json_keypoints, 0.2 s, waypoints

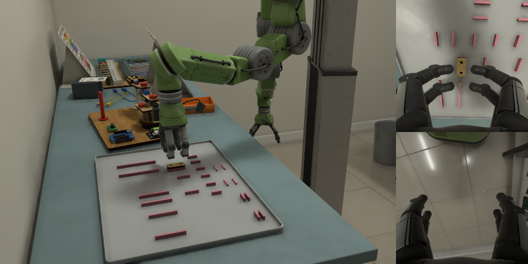R 71 -458 519, 0 0 -100, 99 13 0, 126, tips 18 -74 147, 18 74 147, -18 74 147, -18 -74 147. L 391 496 869, -1 0 -100, -34 94 0, 27, tips 19 21 131, 18 -22 130, -18 -22 131, -18 22 131. Base. Camera 246 1480 1314, 8 -93 -36, -100 -7 -3
{"right": {"points": [70.7, -457.9, 639.0, -1.7, -467.4, 518.9, 143.1, -448.2, 519.0], "thumb": [18.4, -73.9, 146.7], "index": [18.4, 73.7, 146.7], "middle": [-18.4, 73.7, 146.7], "ring": [-18.4, -73.7, 146.7]}, "left": {"points": [392.6, 496.1, 989.2, 383.0, 517.8, 869.2, 399.2, 473.3, 869.2], "thumb": [18.6, 21.4, 130.7], "index": [18.4, -22.0, 130.2], "middle": [-18.4, -21.9, 130.9], "ring": [-18.4, 21.6, 130.6]}, "base": [0.0, 0.0, 0.000]}

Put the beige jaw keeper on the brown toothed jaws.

{"right": {"points": [70.7, -458.1, 639.0, -1.7, -467.4, 519.0, 143.1, -448.2, 519.0], "thumb": [18.4, -73.8, 146.7], "index": [18.4, 73.6, 146.7], "middle": [-18.4, 73.6, 146.7], "ring": [-18.4, -73.6, 146.7]}, "left": {"points": [390.9, 492.7, 977.7, 381.8, 515.8, 857.9, 397.7, 471.3, 857.4], "index": [18.4, -22.1, 130.2], "middle": [-18.4, -22.0, 130.8], "ring": [-18.4, 21.3, 130.5]}, "base": [-0.1, -0.1, 0.000]}
